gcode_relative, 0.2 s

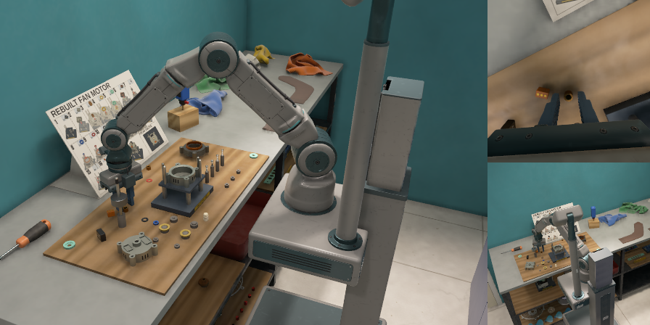R 552 220 34, -1 0 -100, -36 -93 0, 30. Base. Camera -165 1176 827, 30 -82 -49, -93 -36 2

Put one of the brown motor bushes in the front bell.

G91 G1 X0.0 Y0.3 Z-5.2 A0.0 B0.1 C-0.5 S29.8
